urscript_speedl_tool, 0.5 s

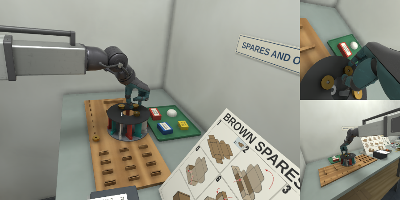R -26 374 722, 0 100 -2, 74 1 68, 9, tips 16 29 122, 15 71 123, 6 36 86, -9 32 78, -18 32 70. Base. Camera 1335, 4 43 90, 100 -9 0

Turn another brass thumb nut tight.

speedl(in_tool([-0.001, 0.001, 0.002, -0.02, 0.00, -1.26]), a=5)
rq_move(229)
set_thumb([0.000, -0.006, 0.000])
set_index([0.000, 0.000, 0.000])
set_middle([0.000, 0.000, 0.000])
set_ring([0.000, 0.000, 0.000])
set_little([0.000, 0.000, 0.000])
set_base([0.000, 0.000, 0.000])
